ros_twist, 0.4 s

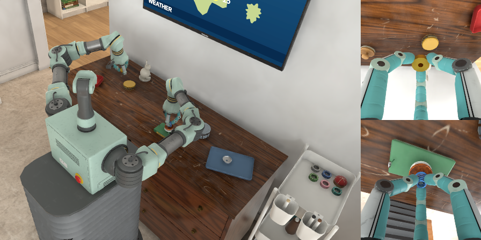R 553 27 94, 0 0 -100, -15 -99 0, 13, tips 0 -13 146, 13 8 146, -12 8 146. L 559 419 225, 34 14 -93, -61 79 -10, 24, tips 0 19 147, 17 -10 146, -18 -10 147. Base. Camera -470 -768 1216, 62 44 -65, 66 -74 12

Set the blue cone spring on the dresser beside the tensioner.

right_twist: {linear: {x: -0.019, y: -0.080, z: 0.090}, angular: {x: 0.15, y: -0.40, z: 0.00}}
right_gripper: {position: 0.000}
right_thumb: {thumb_x: 0.000, thumb_y: 0.000, thumb_z: 0.000}
right_index: {index_x: 0.000, index_y: 0.000, index_z: 0.000}
right_middle: {middle_x: 0.000, middle_y: 0.000, middle_z: 0.000}
left_twist: {linear: {x: 0.000, y: 0.001, z: 0.000}, angular: {x: 0.00, y: 0.00, z: 0.00}}
left_gripper: {position: 0.009}
left_thumb: {thumb_x: 0.000, thumb_y: 0.000, thumb_z: 0.000}
left_index: {index_x: 0.000, index_y: 0.000, index_z: 0.000}
left_middle: {middle_x: 0.000, middle_y: 0.000, middle_z: 0.000}
cmd_vel: {linear: {x: 0.000, y: 0.000}, angular: {z: 0.000}}
